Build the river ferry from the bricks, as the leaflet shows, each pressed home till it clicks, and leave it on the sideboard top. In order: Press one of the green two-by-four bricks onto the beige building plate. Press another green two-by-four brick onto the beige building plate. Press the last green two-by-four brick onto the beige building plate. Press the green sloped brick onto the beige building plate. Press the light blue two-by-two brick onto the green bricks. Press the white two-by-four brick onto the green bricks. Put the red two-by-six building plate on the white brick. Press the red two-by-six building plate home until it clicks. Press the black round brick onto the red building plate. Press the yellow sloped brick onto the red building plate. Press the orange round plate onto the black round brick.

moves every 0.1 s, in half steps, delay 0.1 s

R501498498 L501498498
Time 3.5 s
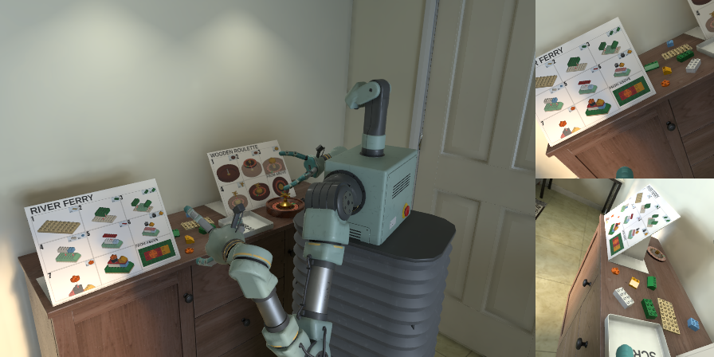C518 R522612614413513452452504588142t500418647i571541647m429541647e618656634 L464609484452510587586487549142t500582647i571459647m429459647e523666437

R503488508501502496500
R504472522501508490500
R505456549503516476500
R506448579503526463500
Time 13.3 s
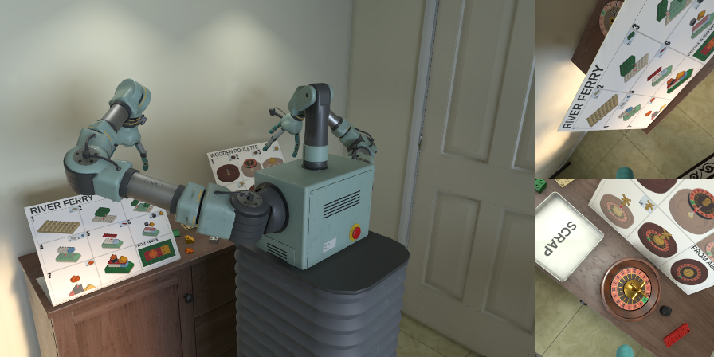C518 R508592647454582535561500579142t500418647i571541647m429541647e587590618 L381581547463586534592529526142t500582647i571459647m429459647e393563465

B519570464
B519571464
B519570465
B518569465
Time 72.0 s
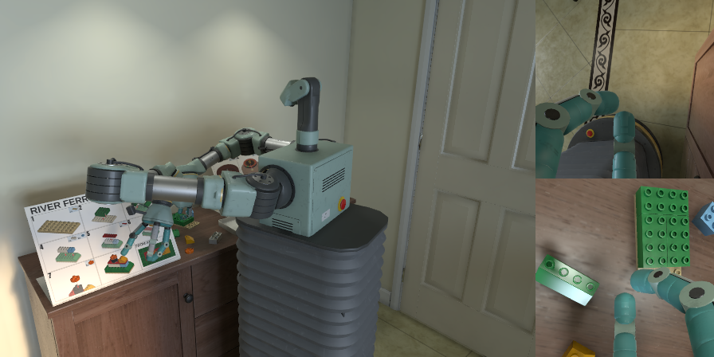C518 R413659620476585546588499547058t500416646i512507647m488507647e480586634 L416641510485584448404500528056t500584646i512493647m491495647e408574475

R507516477
hold
hold
hold
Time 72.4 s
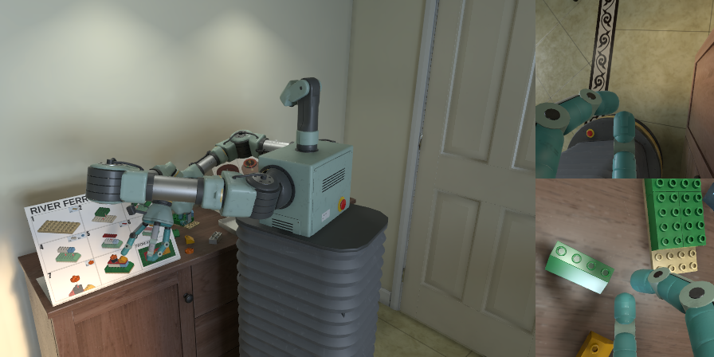C518 R414661617478585547590500543058t500416646i512507647m488507647e478587632 L416641510484584448404500528056t500584646i512493647m491495647e408574475

hold
R504512501
R503528503497500500500
R503546503
R503552503e494534489
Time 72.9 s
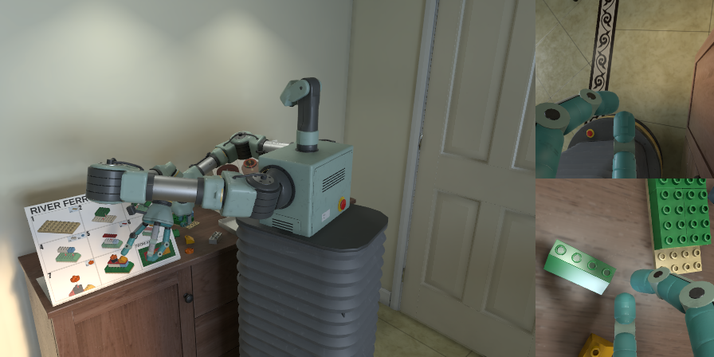C518 R414665617478586547590500543058t500416646i512507647m488507647e478590632 L416641510485584448404500528056t500584646i512493647m491495647e408574475

R503546500e492526488
R503534500e494516486
R504522498
hold
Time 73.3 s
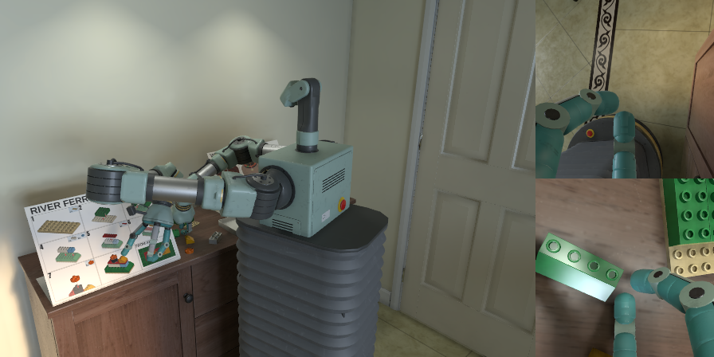C518 R414672617478586546590500543058t500416646i512507647m488507647e477593630 L416641510485584448404500528056t500584646i512493647m491495647e408573475

hold
hold
hold
Rt500509501i496498500m504497500
Rt500514501i495497500m505497500
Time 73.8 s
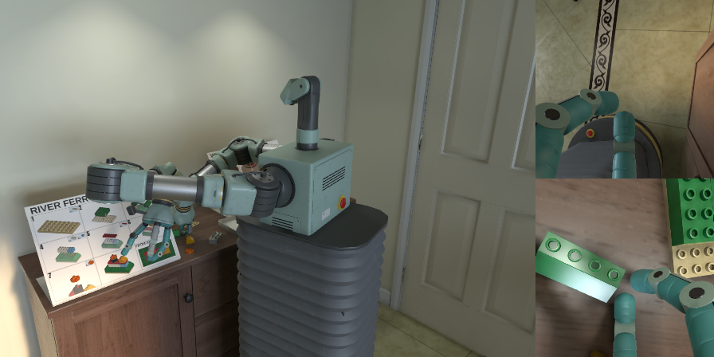C518 R414673617478586546590500543056t500418646i512507647m489507647e477593630 L416641510485584448404500528056t500584646i512493647m491495647e408573475

Rt500515500i495497500m505497500
Rt500514499i495497499m505497499
Rt500514500i493496496m507495496
Rt500525501i479487485m521486484
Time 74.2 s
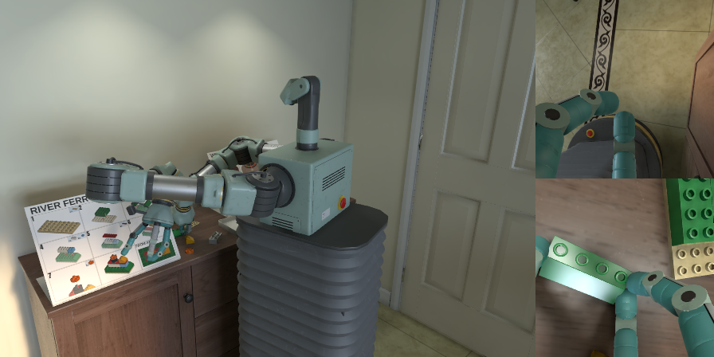C518 R414673617478586546590500543043t500431646i508506648m493507648e477593630 L416641510485584448404500528056t500584646i512493647m491495647e408573475

Rt500537499i469480471m531479470
Rt500541497i467478467m533477466
R503494500
R503492500
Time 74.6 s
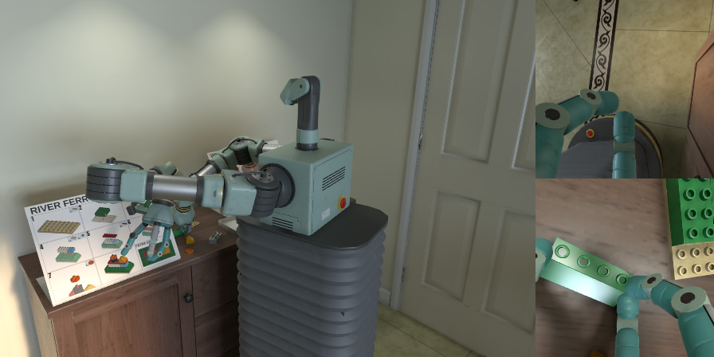C518 R414673617478586546590500543039t500433646i505506646m495506646e477593630 L416641510485584448404500528056t500584646i512493647m491495647e408573475

R504478501i469478469m531478468
R504460504
R512442519500490500500
R524430545499474499500
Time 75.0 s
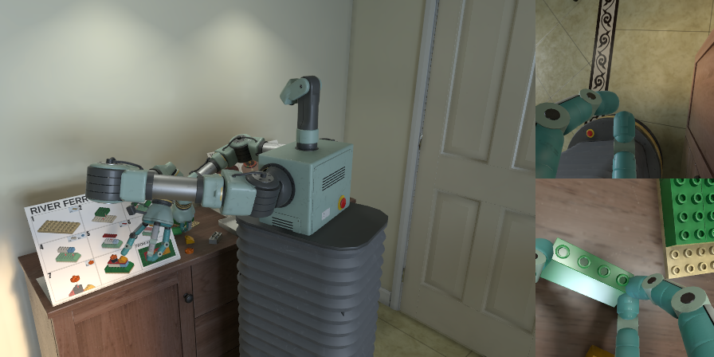C518 R414668618477586546590500544039t500433646i505506646m495506646e478589632 L416641510485584448404500528056t500584646i512493647m491495647e408573475

R538436577499454499500
R552448603499438499500
R558470612500432500500
R558488609501434501500
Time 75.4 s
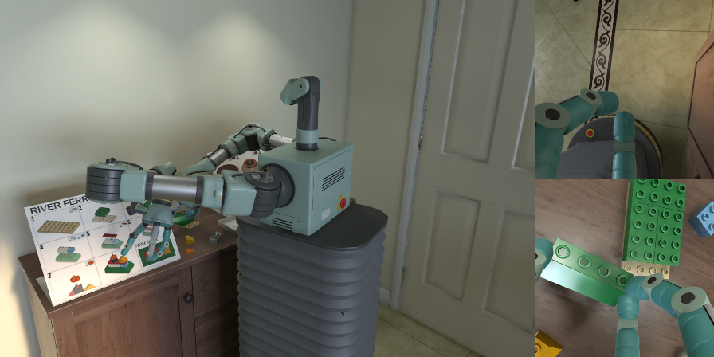C518 R420659632466586537573500568039t500433646i505506646m495506646e493582650 L416641510485584448404500528056t500584646i512493647m491495647e408573475

R547508585501446501500
R531524558501464501500
R519528530500480503500
hold
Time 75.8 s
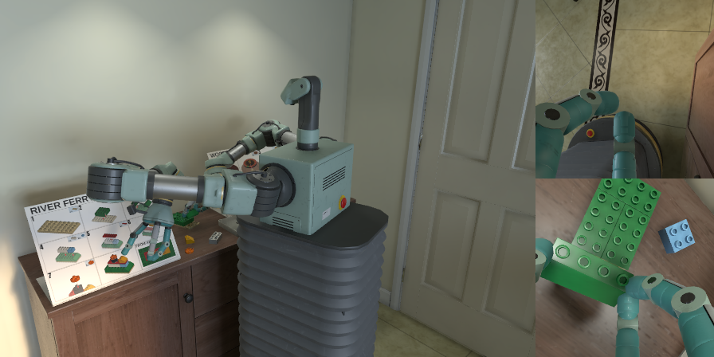C518 R426662643457586528554500584039t500433646i505506646m495506646e506584661 L416641510485584448404500528056t500584646i512493647m491495647e408573475

R504508504
hold
hold
hold
R500514500503502497500
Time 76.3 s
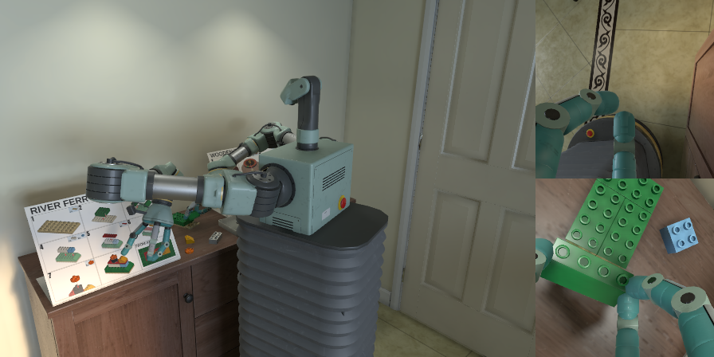C518 R426663644456585527553500585039t500433646i505506646m495506646e507585662 L416641510485584448404500528056t500584646i512493647m491495647e408573475

R497530500507504495500
R496536502
R497530500
R499520501
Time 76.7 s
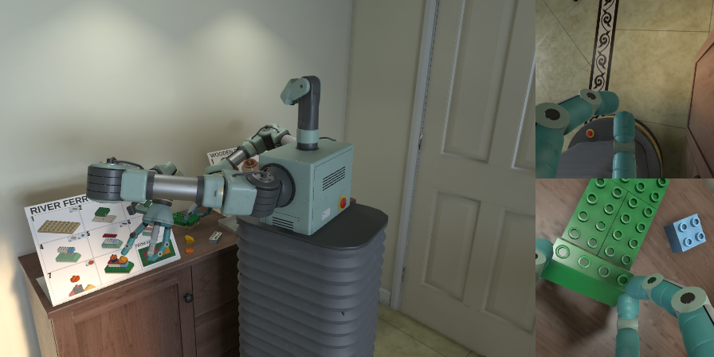C518 R426669644458586531554497584039t500433646i505506646m495506646e504588660 L416641510485584448404500528056t500584646i512493647m491495647e408573475

R503514500i470477469m530477469
R503508500
hold
hold
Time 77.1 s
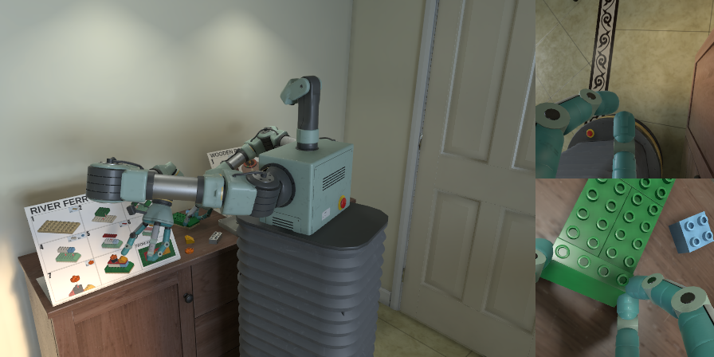C518 R426670644458585531554497584039t500433646i505506646m495506646e504589660 L416641510484584448404500528056t500584646i512493647m491495647e408573475

hold
R503504500
R503510500
R503514500
R503518500
R503522500
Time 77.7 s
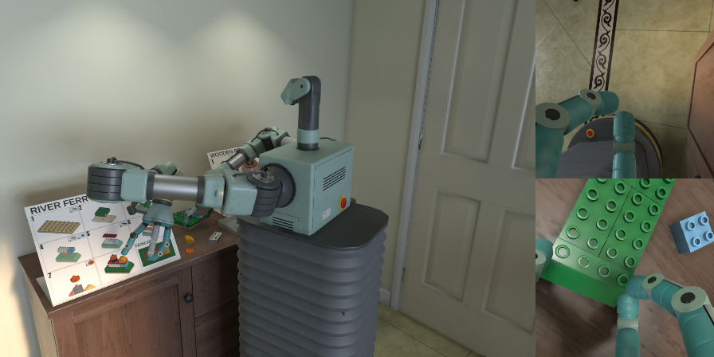C518 R425671644457585530554497584039t500433646i506506646m495506646e504590660 L416641510484584448404500528056t500584646i512493647m491495647e408573475

R503526500i469479469m531479469
R503530500
R503534500
R503534500
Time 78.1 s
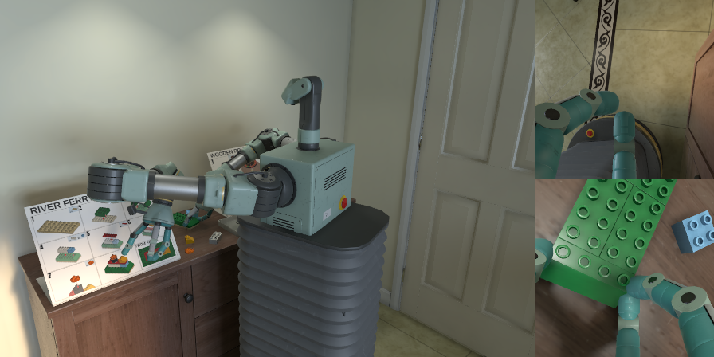C518 R425672644456585530554498584039t500434646i506507646m496507645e505591660 L416641510484584448404500528056t500584646i512493647m491495647e408573475

R504538501
R503542503
R499500501500500500500m530478470
R501498501501500496500
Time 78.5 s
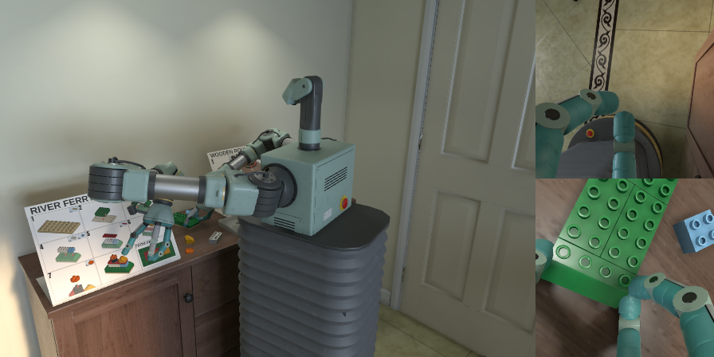C518 R426672644455584529555500584039t500434646i506507646m497507645e505592661 L416641509484584448404500528056t500584646i512493647m491495647e408573475

hold
hold
hold
hold
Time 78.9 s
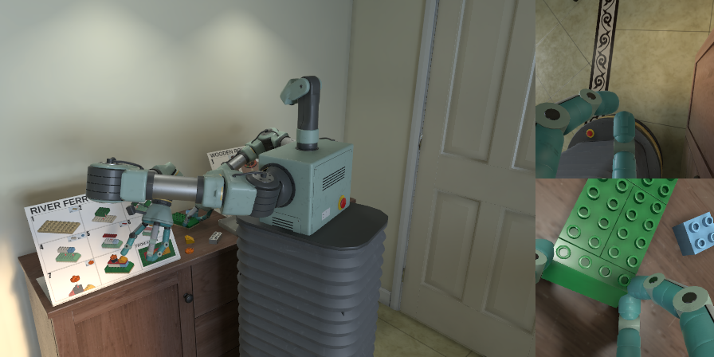C518 R425672644456585529554499584039t500434646i506507646m496507645e505591660 L416641510485584448404500528056t500584646i512493647m491495647e408573475

R506502500504500496500t500523501i477483481m522483481
Rt500498502i506500501m492500501
Rt500502503
Rt500505504
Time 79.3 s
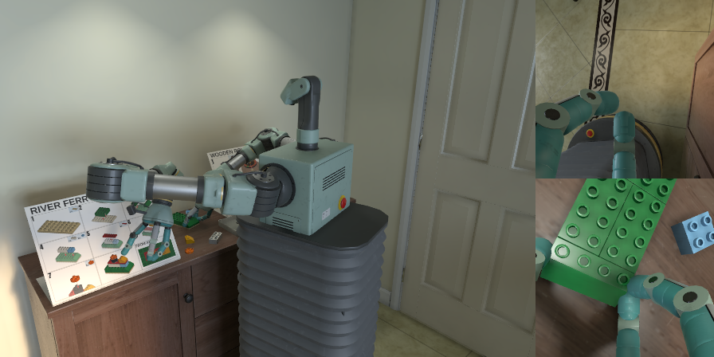C518 R425672644457585530554497584044t500430647i508507646m493508646e504591660 L416641510484584448404500528056t500584646i512493647m491495647e408573475

Rt500505504i506499501m492499501
Rt500502503i507497501m491497501
Rt500496500i508495500m491495501
Rt500487497i506494500m494494501
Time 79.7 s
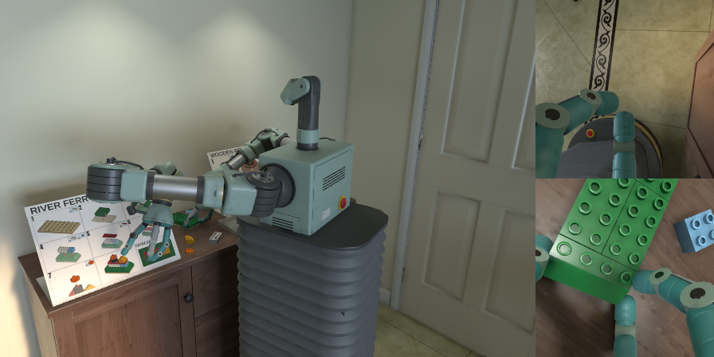C518 R426672644458585531554497584053t500429649i514507647m484507647e504591660 L416641510484584448404500528056t500584646i512493647m491495647e408573475

Rt500479492i503494499m499494500
Rt500476489i497497499m505497499
Rt500486493i495502499m510501498
Rt500499500i495504500m509504499
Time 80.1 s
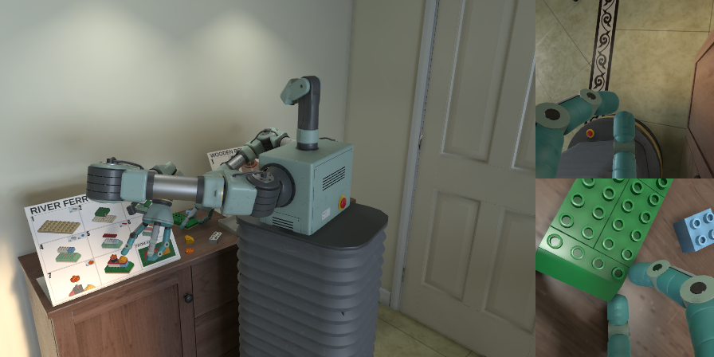C518 R426672644458585531554496584067t500404639i515503646m487503647e504591660 L416641510485584448404500528056t500584646i512493647m491495647e408573475

Rt500508505m503504500
Rt500509505m498502500
R503484500t500507503i499501500
R503464500t500505502m498500500
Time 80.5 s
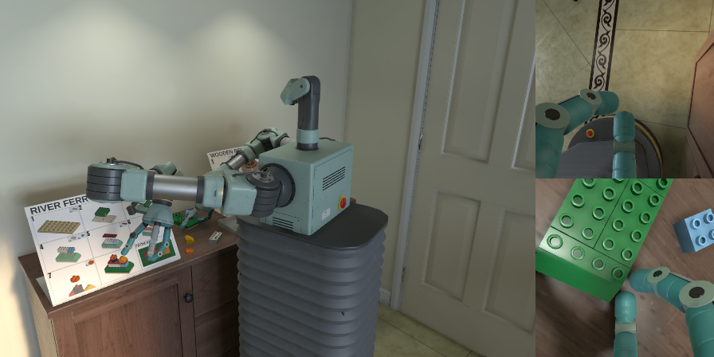C518 R426672644458585531554496584059t500413644i512506647m490506646e504590660 L416641510485584448404500528056t500584646i512493647m491495647e408573475

R498442511497510500500
R492428530496528499500
R484434553496550499500
R478452572497570500500
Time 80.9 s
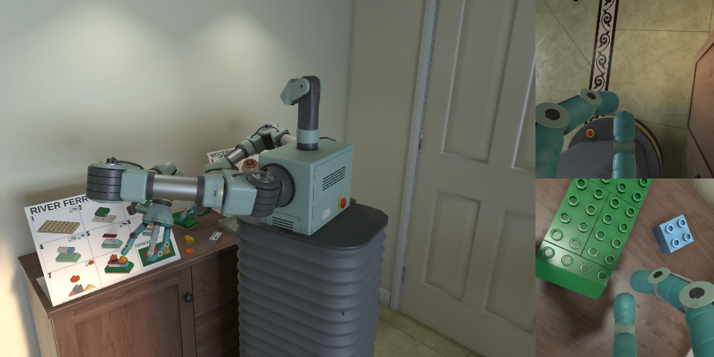C518 R424663648462586534564498576058t500416646i512507647m489506646e504584659 L416641510484584448404500528056t500584646i512493647m491495647e408573475

R476474581497578503500
R476490578499576504500
R481500566502566504500
R486506552502552504500
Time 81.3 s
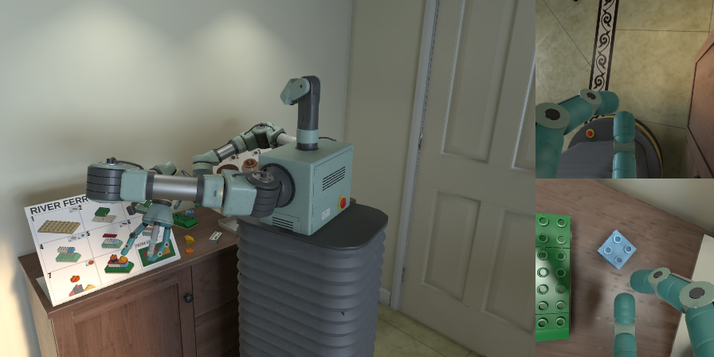C518 R420660661479586546590499544058t500416646i512507647m489506646e497585654 L416641510485584448404500528056t500584646i512493647m491495647e408573475

R493506534503534503500
R498504520503518503500
hold
hold
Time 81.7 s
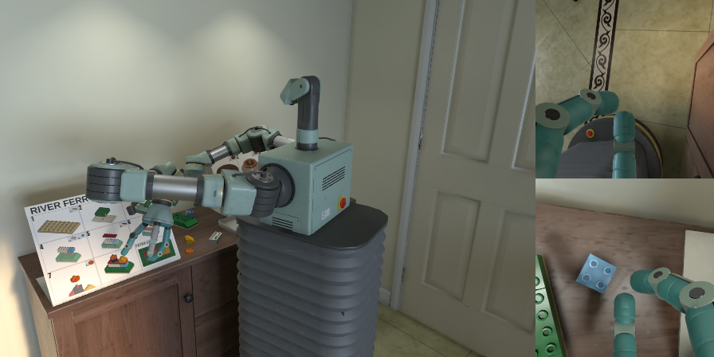C518 R419661666485585550596500529058t500416646i512507647m489506646e494587651 L416641510485584448404500528056t500584646i512493647m491495647e408573475

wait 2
Rt500512502i497498500m503499500
Rt500516504
Rt500516503
Rt500516501m501499500
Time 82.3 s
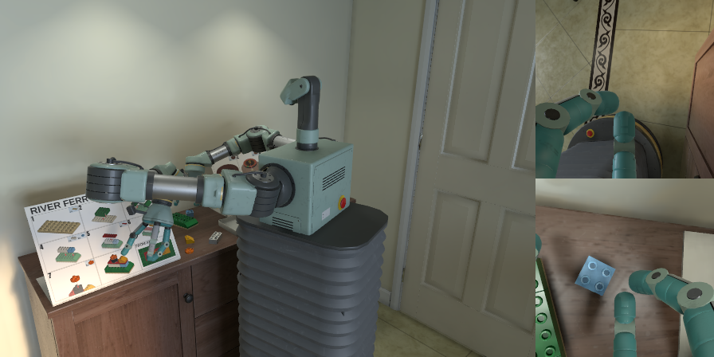C518 R419661666485585550596500529046t500428648i510506647m491506646e494587651 L416641510485584448404500528056t500584646i512493647m491495647e408573475

Rt500513500
Rt500512498
Rt500511497
Rt500508498
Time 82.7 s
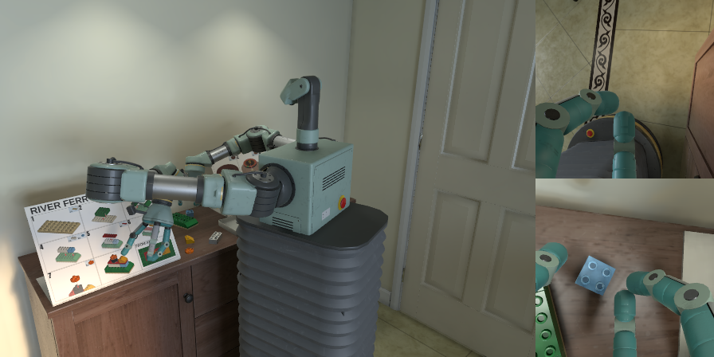C518 R419661666484585550596500529034t500445648i509505647m491505646e494587651 L416641510485584448404500528056t500584646i512493647m491495647e408573475

hold
hold
hold
R504512498500502500500
R507528498
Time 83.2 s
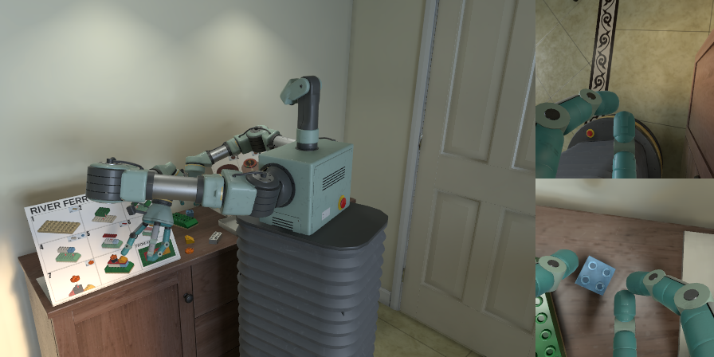C518 R419661666484585550596500529030t500451647i509505647m491505646e493587651 L416641510485584448404500528056t500584646i512493647m491495647e408573475

R507546498
R504552498
R503546500
R503536500
